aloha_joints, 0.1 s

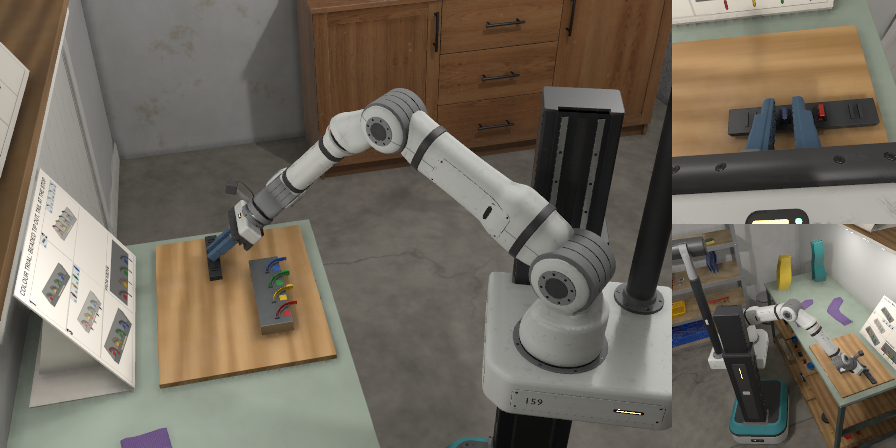R joints 117 59 78 -96 -36 -119, -171 -732 825, 29 -72 -63, -93 -38 0, 16. Torso joints 467. Base. Camera 1151 -165 1877, -80 -17 -57, -19 98 -4
[2.049, 1.032, 1.356, -1.677, -0.636, -2.074, 0.14, 0.467, 0.000, 0.000, 0.000]

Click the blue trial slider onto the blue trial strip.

[2.050, 1.033, 1.355, -1.678, -0.637, -2.073, 0.00, 0.467, 0.000, 0.000, 0.000]
